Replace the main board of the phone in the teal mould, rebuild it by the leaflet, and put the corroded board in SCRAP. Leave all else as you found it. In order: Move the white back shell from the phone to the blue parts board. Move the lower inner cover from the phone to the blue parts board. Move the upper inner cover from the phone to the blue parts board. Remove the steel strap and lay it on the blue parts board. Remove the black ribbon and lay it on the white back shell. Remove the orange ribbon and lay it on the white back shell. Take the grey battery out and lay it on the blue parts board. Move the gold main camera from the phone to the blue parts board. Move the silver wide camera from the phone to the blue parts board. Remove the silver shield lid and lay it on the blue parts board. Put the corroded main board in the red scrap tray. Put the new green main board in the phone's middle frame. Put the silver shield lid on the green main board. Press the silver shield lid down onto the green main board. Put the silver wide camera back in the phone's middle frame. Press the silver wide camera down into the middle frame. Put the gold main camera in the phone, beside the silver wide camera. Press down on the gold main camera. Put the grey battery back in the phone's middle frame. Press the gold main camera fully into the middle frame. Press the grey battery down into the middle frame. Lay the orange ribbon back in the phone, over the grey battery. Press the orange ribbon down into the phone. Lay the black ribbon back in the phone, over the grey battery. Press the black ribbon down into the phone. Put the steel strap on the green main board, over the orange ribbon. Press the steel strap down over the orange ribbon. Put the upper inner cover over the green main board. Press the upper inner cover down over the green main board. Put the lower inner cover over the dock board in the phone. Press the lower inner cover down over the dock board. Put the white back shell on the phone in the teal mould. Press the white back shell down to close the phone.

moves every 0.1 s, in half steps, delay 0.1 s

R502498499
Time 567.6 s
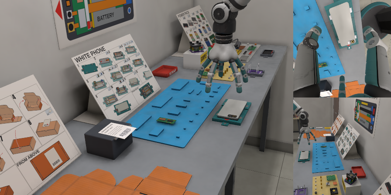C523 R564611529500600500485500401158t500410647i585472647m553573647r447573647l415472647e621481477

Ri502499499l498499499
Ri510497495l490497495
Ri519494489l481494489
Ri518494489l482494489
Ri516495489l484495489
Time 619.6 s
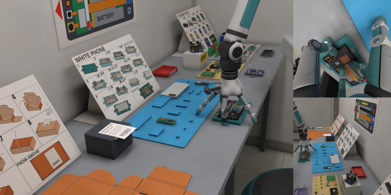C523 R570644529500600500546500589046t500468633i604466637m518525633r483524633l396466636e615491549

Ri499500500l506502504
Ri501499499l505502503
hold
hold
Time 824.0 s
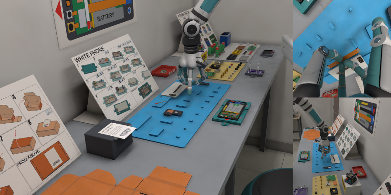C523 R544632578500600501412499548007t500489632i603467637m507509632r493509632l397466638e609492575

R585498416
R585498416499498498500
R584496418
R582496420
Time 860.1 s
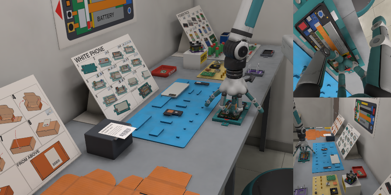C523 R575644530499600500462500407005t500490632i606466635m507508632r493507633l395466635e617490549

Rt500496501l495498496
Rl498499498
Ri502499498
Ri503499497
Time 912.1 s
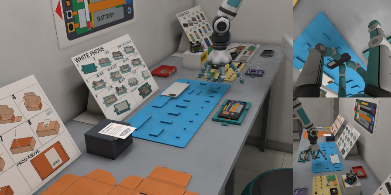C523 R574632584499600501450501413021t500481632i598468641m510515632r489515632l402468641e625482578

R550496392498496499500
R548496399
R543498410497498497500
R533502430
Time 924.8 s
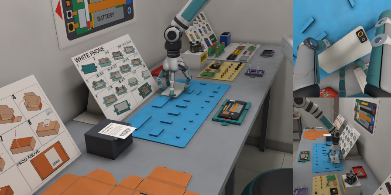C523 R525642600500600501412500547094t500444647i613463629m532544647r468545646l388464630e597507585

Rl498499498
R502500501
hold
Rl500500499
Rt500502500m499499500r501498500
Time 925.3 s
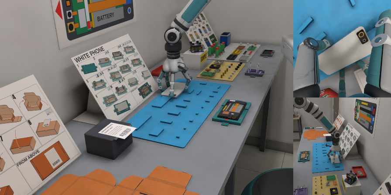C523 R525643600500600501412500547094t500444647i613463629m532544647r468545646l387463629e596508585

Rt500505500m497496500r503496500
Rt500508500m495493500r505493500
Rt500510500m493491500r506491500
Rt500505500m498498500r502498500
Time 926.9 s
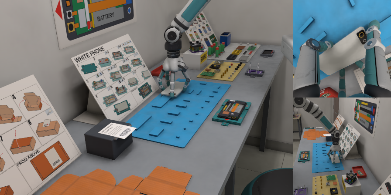C523 R525642600500600501412500547083t500450647i598468642m529540646r472540646l403469641e596507585

R502476499m498494499l506502503
R508468494
R522462475
R539462453498500499500
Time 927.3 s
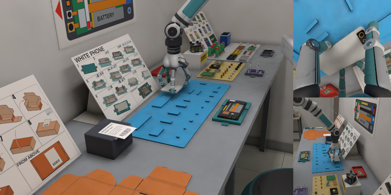C523 R526636599500600501412499547083t500450647i597469642m529540646r472540646l410471644e599504585

R557474427
R569486407
R575490399
R577490401
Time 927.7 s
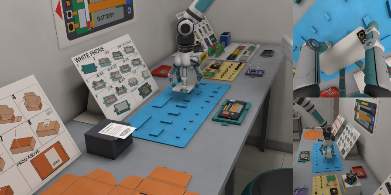C523 R539631582500600501412499547083t500450647i597469642m529540646r472540646l410471644e607495577

R577492401
R575492401
R571492406498498499500
R564492417
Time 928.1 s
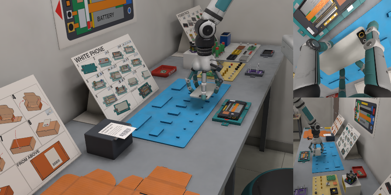C523 R555630560500600501412499547083t500450647i597469642m529540646r472540646l410471644e616487567

R549498437
R535504458
R518504480
R506500495m499493499r501494499
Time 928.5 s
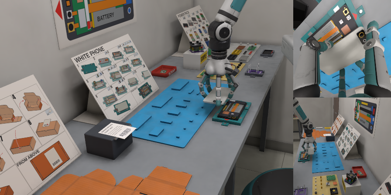C523 R565630547500600501412500547083t500450647i597469642m529540646r472540646l410471644e622484561

hold
hold
hold
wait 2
R517506492
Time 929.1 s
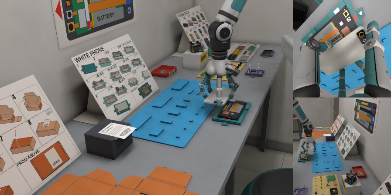C523 R565630547500600500412500547083t500450647i597469642m529539646r471540646l410471644e622484561

R532514484
R537518481
R539520482
R539520482
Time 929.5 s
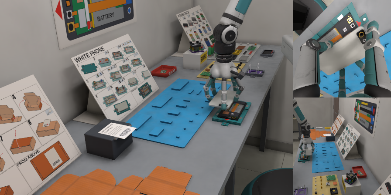C523 R569633544500600501412500547083t500450647i597469642m529539646r471540646l410471644e622484559

R534520483500502500500
R524524488
R512526495
R506518502
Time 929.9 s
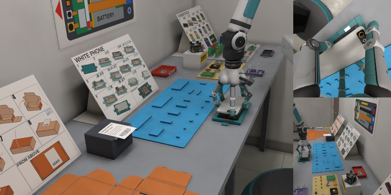C523 R576638540500600501412500547083t500450647i597469642m529539646r472540646l410471644e621485556

R501508502
hold
hold
R502498501
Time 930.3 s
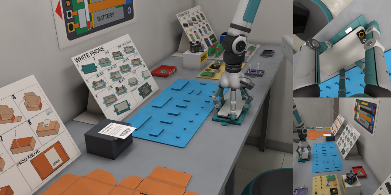C523 R577641540500600501412500547083t500450647i597469642m529539646r471540646l410471644e619487555

hold
Rm498494499r500493499
hold
hold
R503500503
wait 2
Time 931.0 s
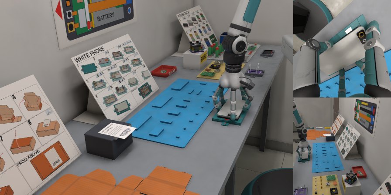C523 R577641540500600501412500547083t500450647i597469642m529539646r471539646l410471644e619487555

R502500501
R502502501
hold
hold
R501502502
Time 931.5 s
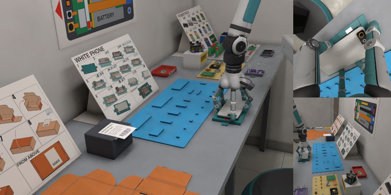C523 R577642540500600501412500547083t500450647i597468642m529539646r471539646l410471644e619487555

hold
Rm499495500r502495499
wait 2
Rt500504499i501500499m499497500r501497500
Rt500499500i501500500m500499500r499500500l500499500
Rm500501500l500499500
Rm501501500r499501500l500501500
R504502501t500499500m501502500r499501500l500501500
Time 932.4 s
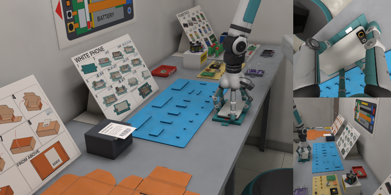C523 R577642540500600501412499547084t500448647i597469642m529539646r471540646l409470644e619487555

Rm502502500r498502500l499500500
Rt500498500m502503500r497502500
R502502501499500498500t500499500m503503501
Rr497502501
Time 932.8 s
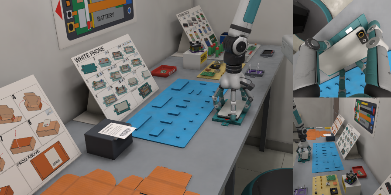C523 R577642540500600501412499547086t500447647i598469641m529540646r470541646l408470644e619487555

Ri499500500
R501498502m504503501r497502501
R501494502i501500500
R501490502
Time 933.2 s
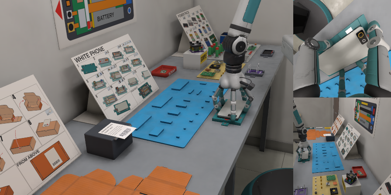C523 R577642540500600500412500547089t500446647i597469642m530542646r468542646l408470644e619487555

R501488502i507498496m500501500r501500500l492498495
R504488501t500501500i510497493m499499500l488496492
R504486501i510496492r502500500l487496492
R502488501m499499500l488496491
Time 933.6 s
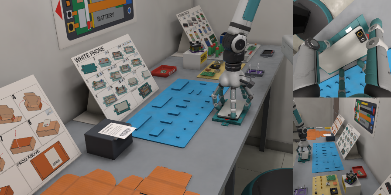C523 R577640540501600500412501547092t500446647i603467638m532544646r468543647l402468641e620486555

Ri505498495l490497492
Ri504499496l495498496
Ri504499496l494498494
Ri504499496l496499496
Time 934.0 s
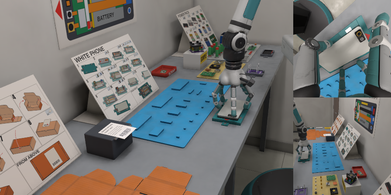C523 R577638540501600500412501547090t500447647i608465633m532543647r469543647l391465633e621486556

Rt500504500m498497500r502497500
Rt500507500m496495500r504494500
Rt500510500m494492500r506492500
Rt500511500m493491500r507491500
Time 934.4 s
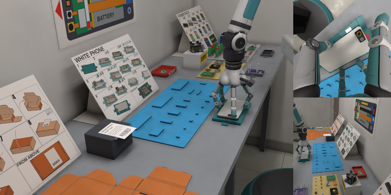C523 R577638540501600500412501547085t500450647i609465633m530541647r470541647l387464629e621486556

Rt500506500m496495500r503496500
Rt500505500m497496500r503495500
Rt500504499r502497499
Rt500512496i502499498m494492497r506491497l504501503
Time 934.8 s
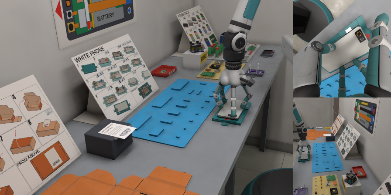C523 R577638540501600500412501547066t500460647i609465633m524533647r476534647l387464629e621486556

Rt500501500i504499496m499498500r501498500l500499500
Ri502499498l499500499
R504500501
R506504500499498502500
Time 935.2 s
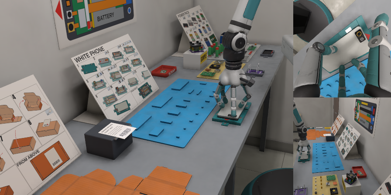C523 R577638540501600500412501547056t500465646i608465633m522530646r478529646l388463630e621486556

R508506500t500499500r500501500
R506506502i504499496
R504506501
R504508501t500499500
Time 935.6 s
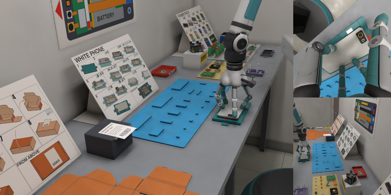C523 R577639540500600500412500547059t500463646i608465633m523531646r478530646l387464629e621486555

R504510501i506498494
R504512501
R504514501m500500501
R504518501i503499497
R504520501t500504499i502499498m498497499r502497499l502500502
R504522501t500509498i499500501m495494498r505494498l504501504
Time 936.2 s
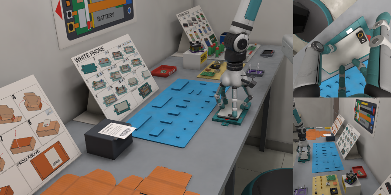C523 R577639540499600500411499547059t500463646i610464632m522531646r478530646l387464629e621486555

Rt500514496i496501504m492490497r508490497l506502505
Rt500517494i494502505m491487496r509487496l506502505
R499510504t500514495i493502505m494491497r506491497l506502505
R503492505t500503500i494502505m498497500r501499500l506502505
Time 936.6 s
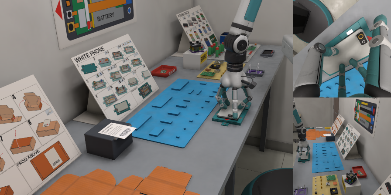C523 R577641539500600500412500547036t500476641i605466636m516522642r484520642l393465634e620487555

R505484504t500486506i509497492m506509505r493510505l493498494
R502486501t500484506i509497493m508511505r491512505
Ri510497492r493509504
hold
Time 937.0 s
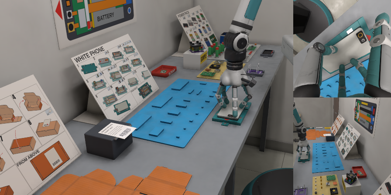C523 R578639540500600500412500547054t500465646i610464632m520528646r479528646l389464631e622485556

Rr499502500
hold
R501502502
R501506502
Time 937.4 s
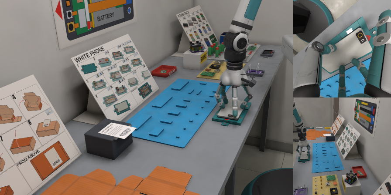C523 R577639540500600500412500547059t500462646i613463629m522530647r477531647l387464629e622485555

R502506501
R504506501
R504508501
R503512503
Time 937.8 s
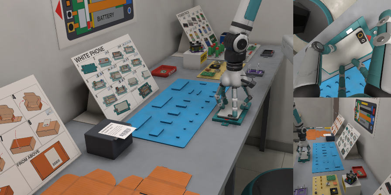C523 R577640540500600500412500547059t500463646i613463629m522530646r477531646l387464629e621486555

R503514503t500499501r501500501
R504516501m501501501
R504520501
R504522501
Rm502501501
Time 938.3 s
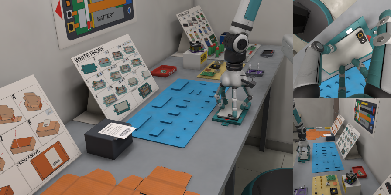C523 R577640540500600500412500547059t500463646i613463629m522530646r477531646l387464629e620486555

R503518503
R503504503t500498501
R504494501
R504492501t500498501m502502501r501500501
Rt500501500m500501500
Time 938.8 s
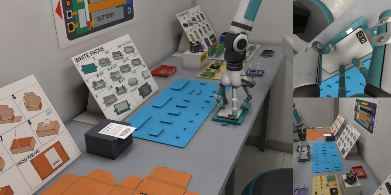C523 R577639540500600500412500547061t500461647i613463629m523531647r478531647l387464629e621486555

Rm499500500
Rr500500499
R501494502t500499499m500500499r498501499
R502480501t500495500m503503500r496504500
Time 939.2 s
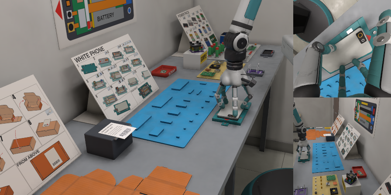C523 R578639540500600500412500547060t500462647i613463629m523531647r478531647l387464629e622485555

R504462499t500491500m505507500r494507500
R509448498t500489500m506509500r494509500
R514444496t500489500m507510500r493510500
R514456496t500491500m506508500r494508500
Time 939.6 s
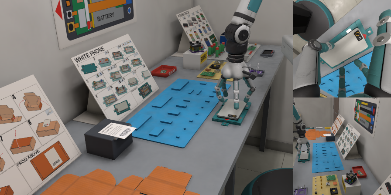C523 R579630539500600500412500547079t500452647i613463629m528538647r472538647l387464629e628481558

R512472495t500494500
R507486498500500500500
hold
hold
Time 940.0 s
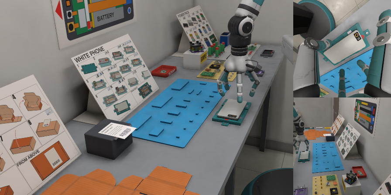C523 R581625538500600500412500547094t500445647i613463629m532544647r468544647l387464629e635478559

hold
hold
hold
hold
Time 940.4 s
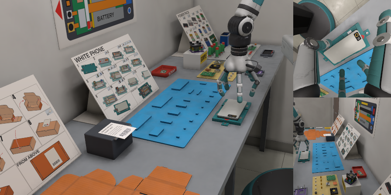C523 R580625538500600500411500547094t500445647i613463629m532544647r467544647l387464629e635478559

hold
hold
hold
hold
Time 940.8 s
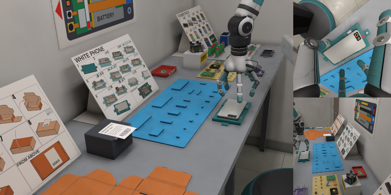C523 R580625538500600500411500547094t500445647i613463629m532544647r467544647l387464629e635478559

done
